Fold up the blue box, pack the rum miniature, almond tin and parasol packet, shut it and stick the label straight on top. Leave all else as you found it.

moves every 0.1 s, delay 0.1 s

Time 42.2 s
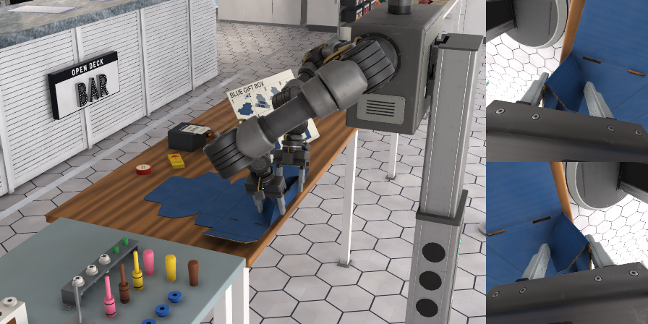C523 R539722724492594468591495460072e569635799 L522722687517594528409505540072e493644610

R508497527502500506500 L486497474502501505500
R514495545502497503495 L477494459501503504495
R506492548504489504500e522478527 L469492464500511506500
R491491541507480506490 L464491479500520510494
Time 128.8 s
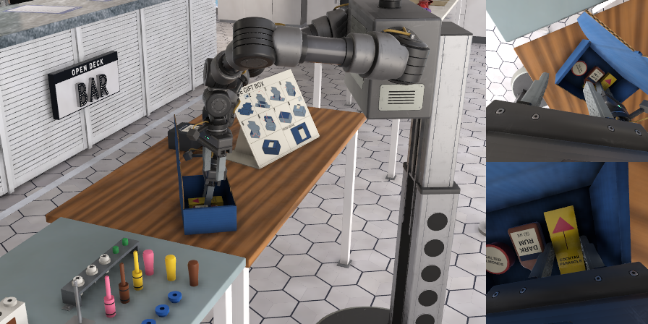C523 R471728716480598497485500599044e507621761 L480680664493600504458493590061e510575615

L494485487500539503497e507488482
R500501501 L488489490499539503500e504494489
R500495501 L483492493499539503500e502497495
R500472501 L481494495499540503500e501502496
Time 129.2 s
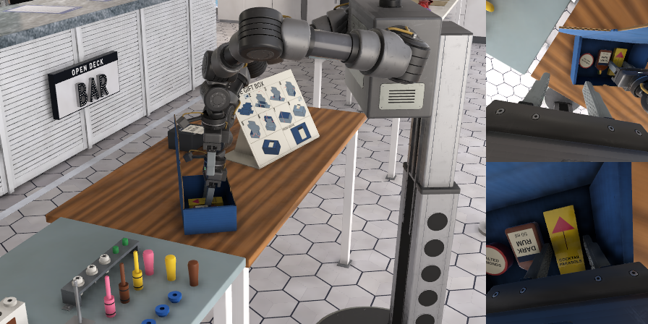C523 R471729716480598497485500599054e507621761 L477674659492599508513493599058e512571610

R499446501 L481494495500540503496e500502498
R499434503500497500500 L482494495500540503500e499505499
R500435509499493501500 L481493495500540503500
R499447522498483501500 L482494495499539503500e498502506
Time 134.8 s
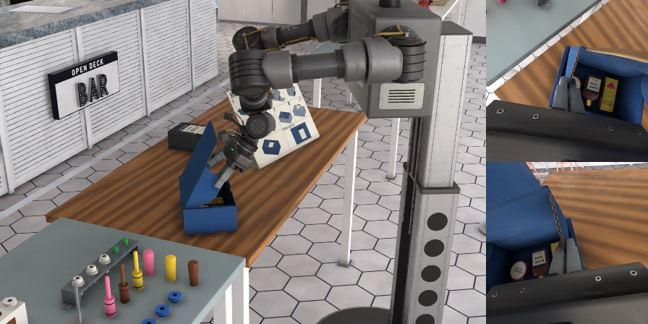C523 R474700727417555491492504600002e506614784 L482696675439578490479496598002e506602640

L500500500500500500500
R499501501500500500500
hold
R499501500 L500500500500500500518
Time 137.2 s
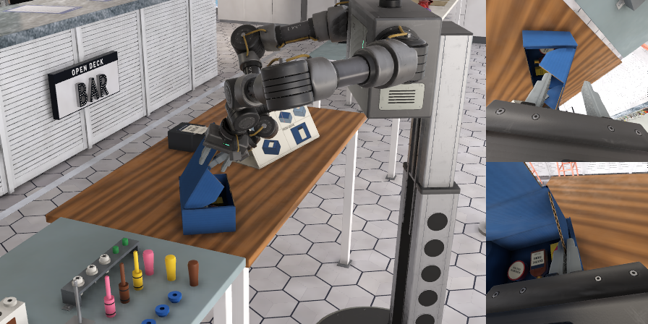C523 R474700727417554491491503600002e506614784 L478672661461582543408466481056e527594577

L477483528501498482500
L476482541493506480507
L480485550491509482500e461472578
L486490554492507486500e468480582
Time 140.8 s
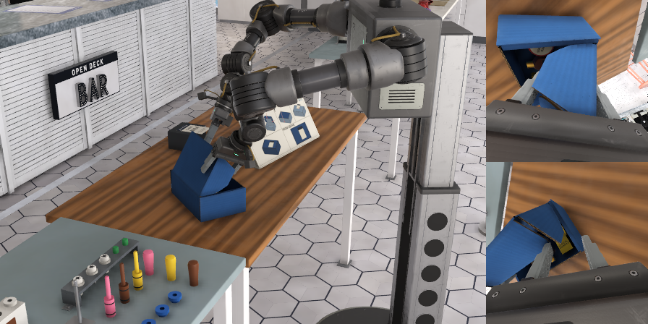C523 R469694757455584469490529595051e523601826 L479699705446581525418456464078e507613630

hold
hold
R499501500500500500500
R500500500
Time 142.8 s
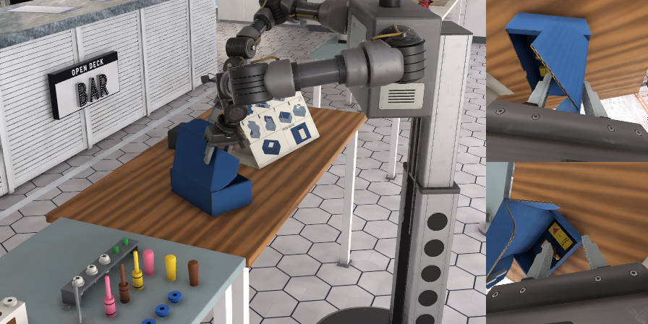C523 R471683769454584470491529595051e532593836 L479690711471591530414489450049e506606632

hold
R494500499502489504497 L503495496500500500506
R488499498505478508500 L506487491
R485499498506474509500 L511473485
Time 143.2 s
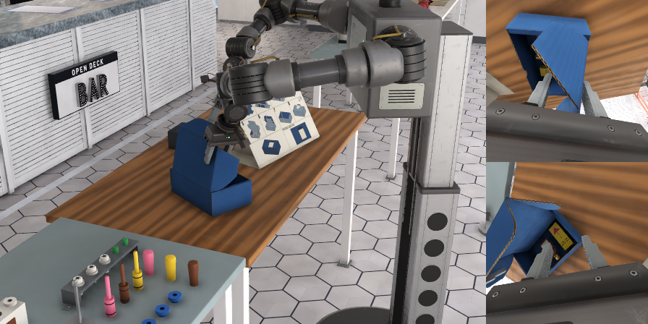C523 R470683769454583467480526594049e532593836 L480688710471591529414489450049e506605630

R484499497506473509500 L516461481499501500500
R485499497506473509500 L519458479498503500500
R485498497506473510500 L520464480495507501500e501467487
R486498497506473510500 L519479485489517503500e500469501
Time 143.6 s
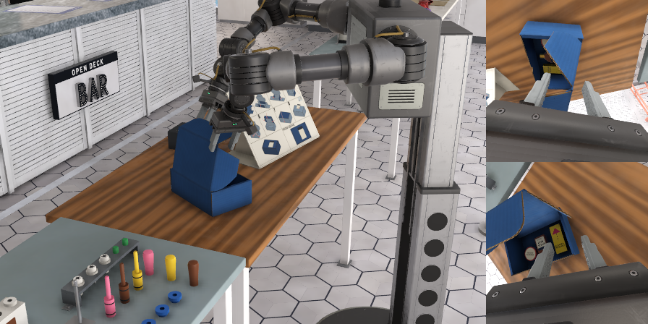C523 R463682767459581458443513581048e530593834 L487673702471591529413488452056e506593623

R485499498506472510497 L518493489484526505497
R486501499506473509500 L516502492481531506500
R485500499505473509500 L515503493479532507496
R486500498506473509500 L515503492479533507500e500475532
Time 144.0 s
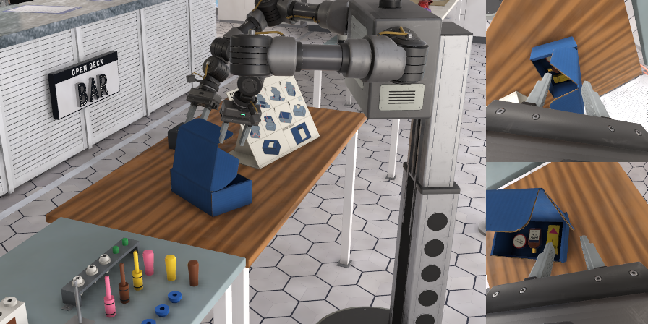C523 R457682767466579449415497553045e525593829 L494670697472594518404473492051e506585630

R487499498506475509500e488502485 L515503492479533507500e502472535
R492499498504484506500e493504491 L514504493479533507500e503477536
L513505495479533507500e506478541
L509507500479533507500e508481546
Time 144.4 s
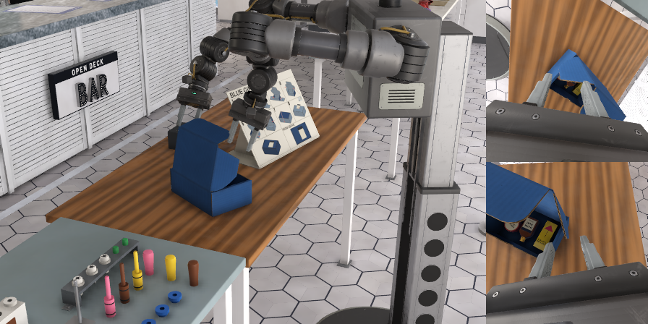C523 R453682766474580446404486525045e522593825 L500672694467594503416470545051e507574645

L505509504479532507496
R500499501 L503510507480532506500
L502511507480532506494
L501512507480532507500
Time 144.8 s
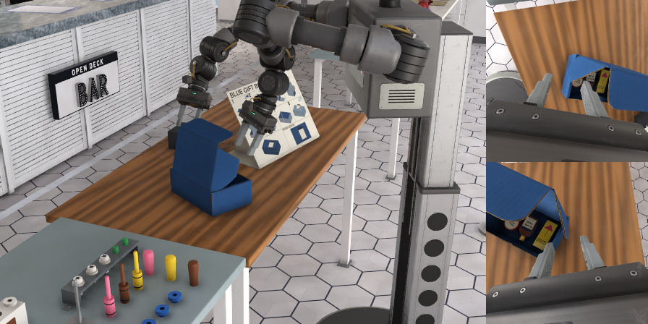C523 R453682766474580446404486526045e522593825 L502676696457590493451483586045e511574663

L501511508480533507500
L502511509480533507500
L502510509481531507500
L502506506488520505500e506511518
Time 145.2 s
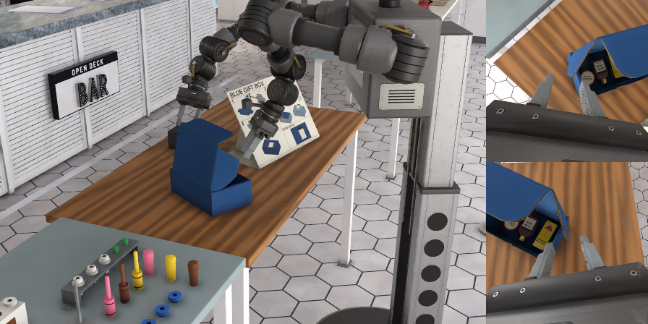C523 R452682766474580446404486526045e522593825 L502681699444583492497508600045e515578677

L501502502495507502500
hold
hold
hold
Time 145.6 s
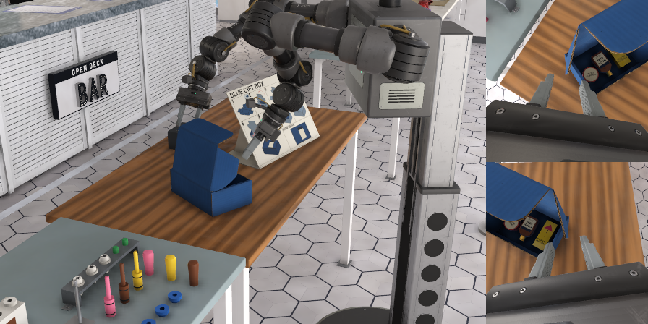C523 R452682766474580446404486526045e522593825 L502682701441580492508516598045e516580679

hold
R498510494500500500495 L493510500500500500495
R495520487500500500491 L485520499501500500491
R493526483 L481525498501499500500e490529483
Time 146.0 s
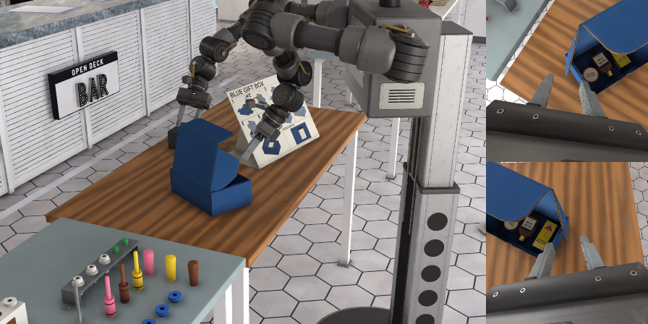C523 R452685765474580446404486526045e520596823 L501684701441580492508516598043e514584677

R492524483 L481524497501499500500e490529482
R496515490 L489515498e494518488
Le498505495
hold
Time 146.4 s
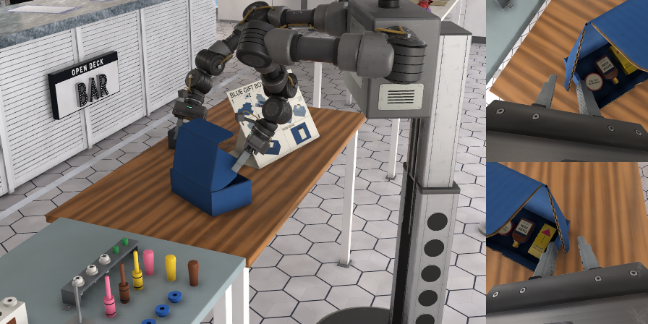C523 R449693759474580446404486526036e517601818 L494693700441581492507515599036e512592672

R501498501500500500464 L502499501500500500464
R500500500
hold
hold
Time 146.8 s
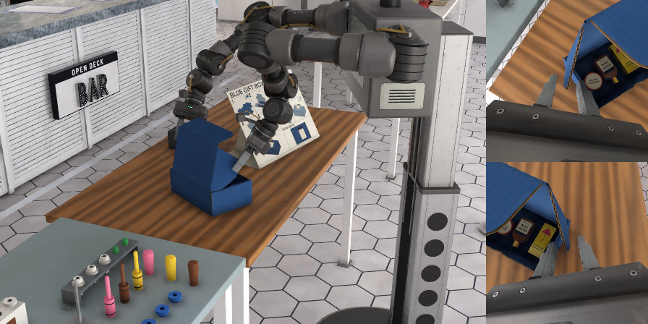C523 R450693760474580446404486526025e517601818 L495692700441581492507515599019e512592672

hold
hold
R501499499500501500500 L500499500
R503500496499506499500 L497500497501498501500
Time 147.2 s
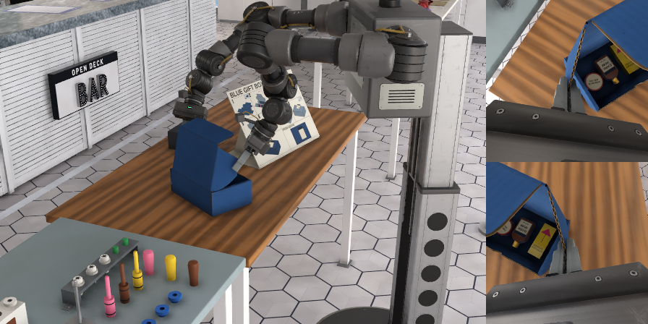C523 R450693760474580446404486526002e517601818 L495692700441581492507515599002e512592672

R506500493498511499500 L494500493502496502500
R509500491498514499500 L492500489502496502500
R510500490498515499500 L491500487502497502500
R510501488498515499500 L490501486502497502500
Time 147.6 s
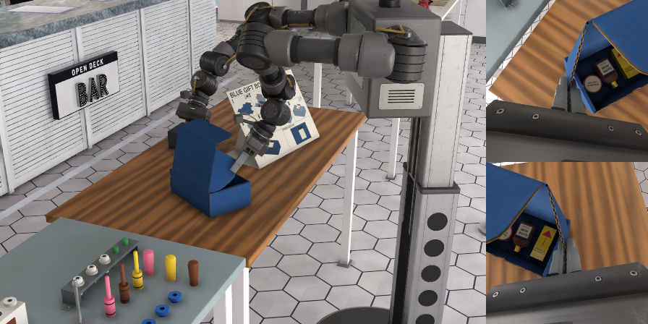C523 R452693757466579450410488542002e520602822 L492692697441580491502513599002e510592669

R509501486497516499500 L489501485
R509501485497517500500 L488501483501499502500
R510501483498517500500 L487500481502499502500
R511500482498517500500 L487500481502499502500e493504473
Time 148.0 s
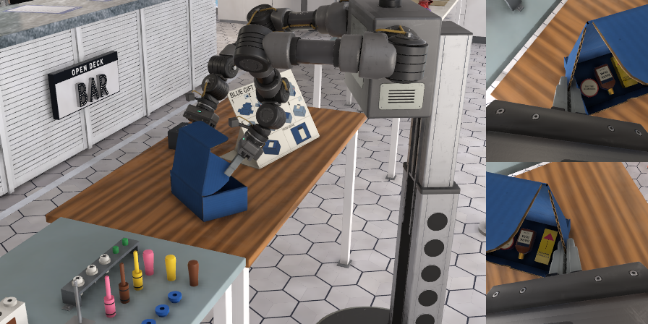C523 R456693751455578457423490563002e521605822 L487693690439579491500511599002e508592661

R511500481498517499500 L487500481502500502500e492507468
R511501479497518499500 L486501480502500502500e494506468
R510501478497518500500 L485501481502500502500
R510500479498518500500 L486500482502500501500e497503468
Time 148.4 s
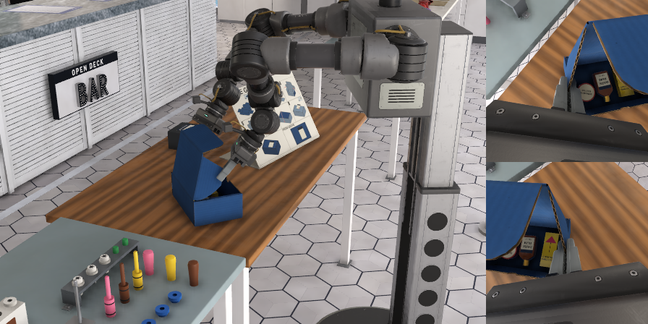C523 R460693743445577468442493582002e518608817 L482693682437578493499508600002e506594648

R510500479498517500500 L487500483503500501500e499508462
R509500477498517500500 L487500483e498512459
R508501476497518500500e485508465 L487500483503499501500e502512462
R507500477497517500500 L488500485503499501500e502506469
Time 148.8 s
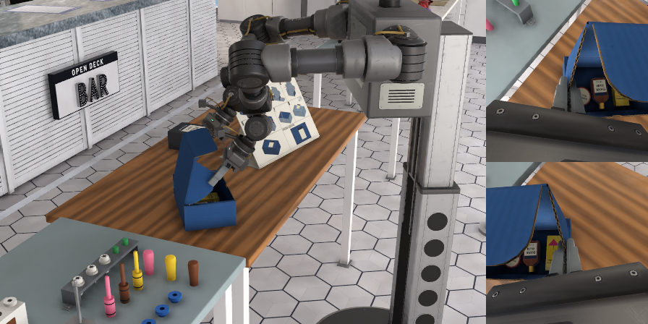C523 R464694734439577481465496594002e512612804 L476694675436577495498505600002e505598633

R507500479498517500500 L489500487503498501500
R506500481498516500500 L491500489502498501500
R506501482497515500500 L491500491502497501500
R504500483497514500500 L492500493502497501500
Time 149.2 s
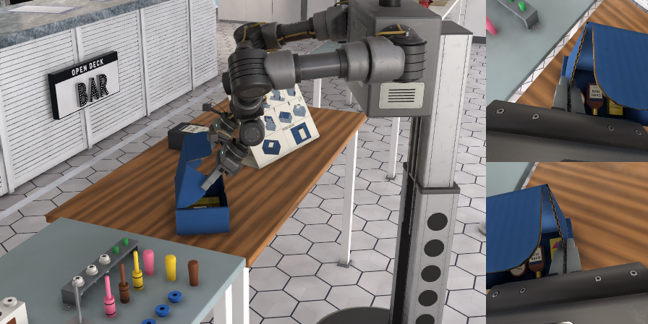C523 R467694726435576493489499599002e508617788 L471694670435576496495501600002e506598625

R503500484498513500500 L493500494503496501500
R502500490499508500500
R502500496
hold
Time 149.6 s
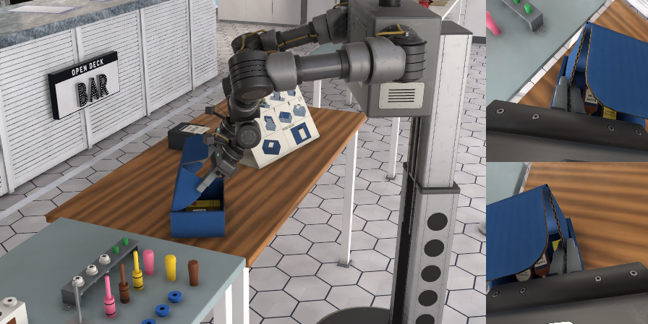C523 R468694720435576501504502600002e507620778 L469694667435576496491498600002e506599623

R501500501500500500500
L500500501500500500500
hold
R500501499500500501500 L501500499500500501500
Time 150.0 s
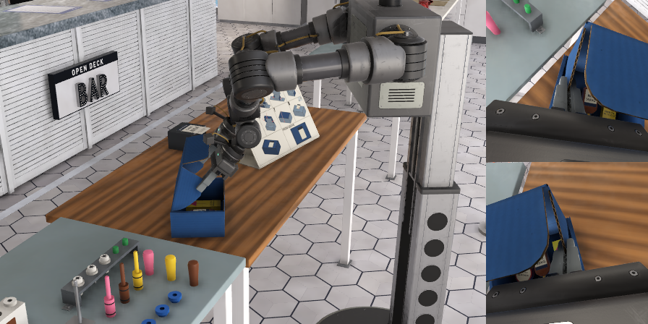C523 R468694721435576502504502600002e507620778 L469694668435576495491498600002e506599623

R503504500500500506500 L503504500500500506500e502515500
R506509501500500512500 L506509501500500512500e504530501
R508512500499500516500 L508512501499500515500e504536506
R508513500499500517500 L508513500499500516500
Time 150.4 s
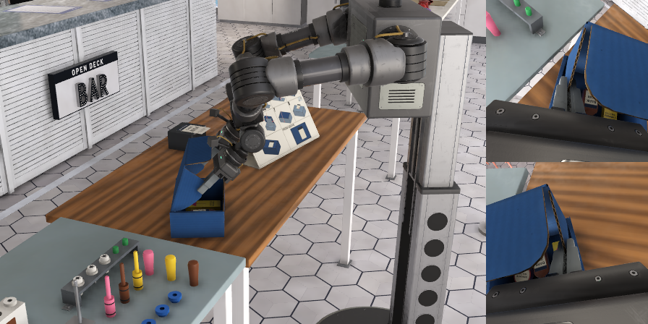C523 R469696720426568501504502600002e508625777 L471696668427568495491498600002e507609624

R507514500500500517500 L507514500500500517500
R507515500500500517500 L507515500500500518500
R506514500500500516500 L505514501499500517500
R504513500499500515500 L504513500499500515500
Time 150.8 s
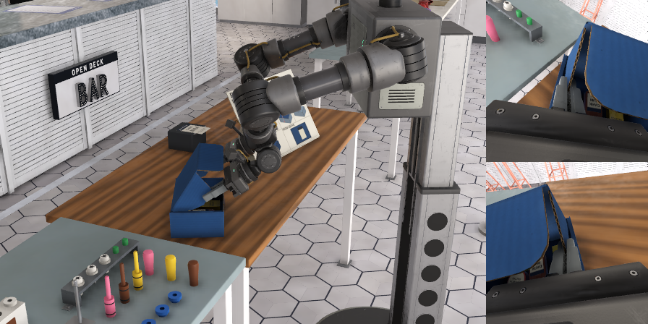C523 R472702720412547501503504600002e510629770 L473702668412548495492496600002e511624629

R502508500500500509500 L503508500500500509500e507521510
R501503500500500503500 L501503501500500503500e504510505
L501500501e501503501
hold
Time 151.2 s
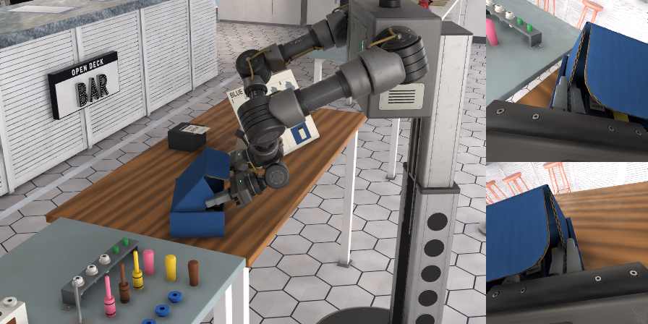C523 R473705720407537501503505600002e511631766 L474705668407538495492495600002e513630631

hold
L500500500500500500518
hold
hold
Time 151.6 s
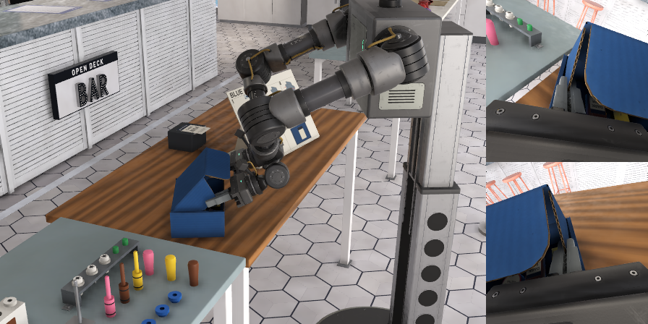C523 R473705720407537501503505600002e510631766 L474705668408538495492496600009e513630631

hold
L504498500500500500503
L523491499502500497500
L540482495504501494509
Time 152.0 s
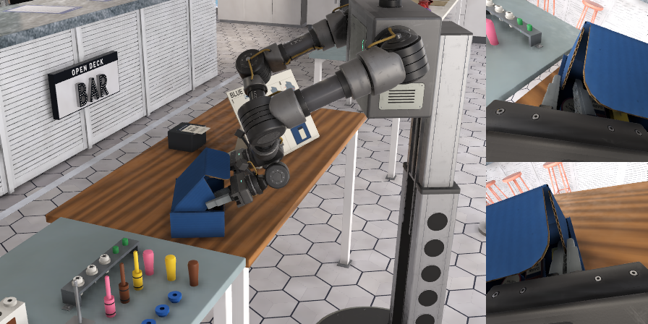C523 R473705721407538501503505600002e510631766 L476704668408538495492495600023e515634625

L538475483510502489500
L527473475516503484500e498461448
L517475477519500481508e479427470
L509479485519494480500e475414488
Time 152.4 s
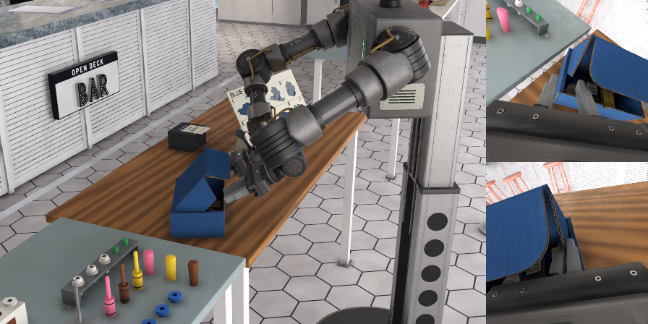C523 R473705720407538501503505600002e510631766 L490695661416555505493480598039e517623603

L503481491519490480506e489423484
L496481498519486481500e495444489
L491482504518482481500
L487482508518478480507
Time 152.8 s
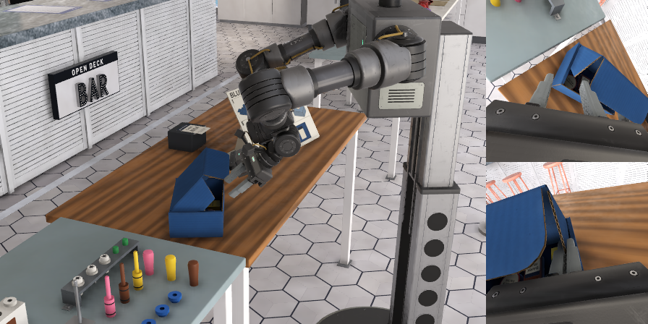C523 R473705720407537501503504600002e511631766 L490687658432573511469459586046e513599600

L485481511520475479500
L485480515521474478507
L485480518522473478500
L487487526522474478507
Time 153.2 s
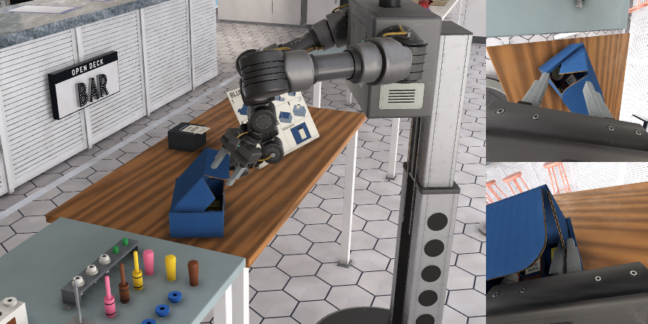C523 R473705720407537501503504600002e511631766 L484679664453587513430454554060e513590599

L488496542522474477500
L490504555521474478507e488514528
L491508563522473478500e488520533
L493512552518478482500
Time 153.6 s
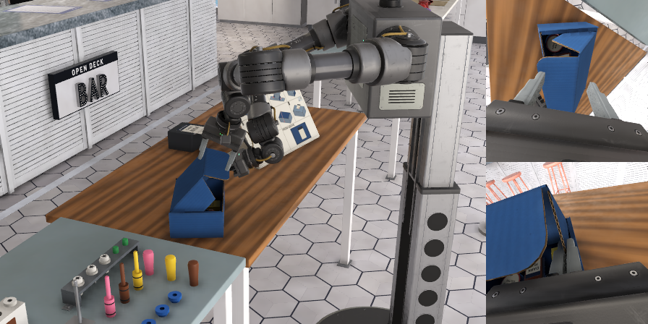C523 R473705720407538501503504600002e511632767 L479678682475593528404472508074e510594608

L495518527510489490500
L494522507
L491524498
L486523498
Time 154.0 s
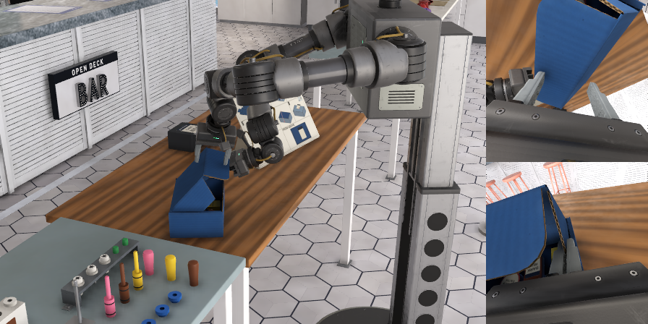C523 R473705720407537501503504600002e511632767 L476685693483591537402485491074e509603613

L482520499
L484515500500499503475
L493508500500497508500
L499504499499496509500
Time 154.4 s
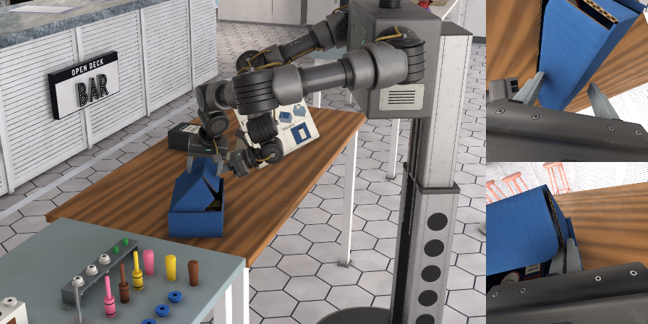C523 R473705721407537502503504600002e511633767 L470692692480591537402483490075e509607614

L501501499499498506500
hold
hold
hold
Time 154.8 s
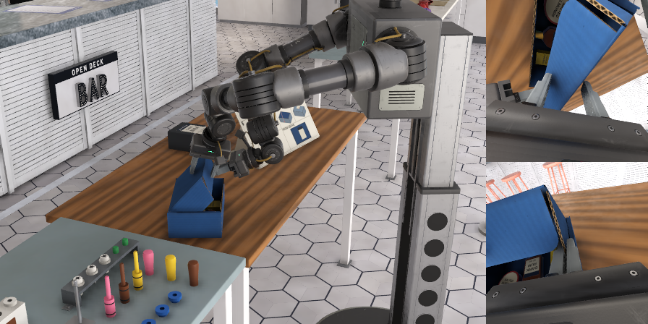C523 R473705720407538502503504600002e511632767 L470692692472589535404475488051e509608613

hold
hold
R500499500499499500514
hold
hold
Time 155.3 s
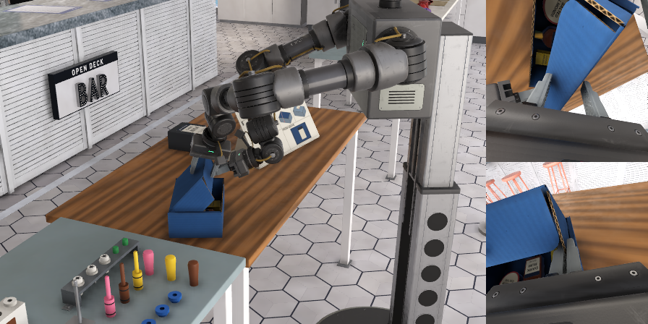C523 R473705721407538501503504600014e510632767 L470692692472589535404475488051e509608613

hold
R506498499
R517495499
R521493499e510517518
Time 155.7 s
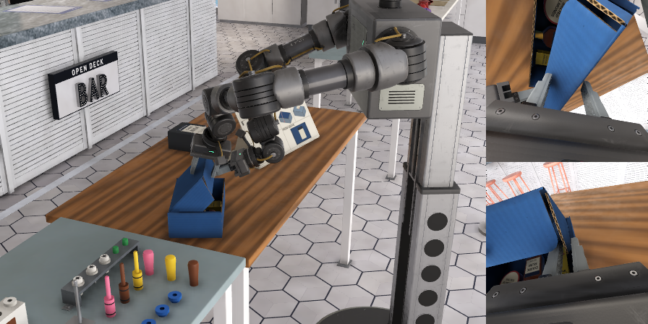C523 R476704720407538501503505600016e512634769 L470692692473589535404475488051e509608613

R514495500e504506511
Re498494503
Re495490501
Re495490500
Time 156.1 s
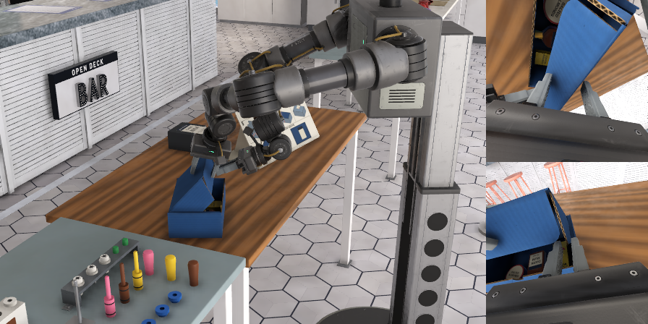C523 R479703720407538501503505600016e512634772 L470692692472589535404475488051e509608613

R500500501e496491500
R509496502e499498505
R520491503499500500508e502503512
R518486510494499492500e499491531 L502505500500499503500
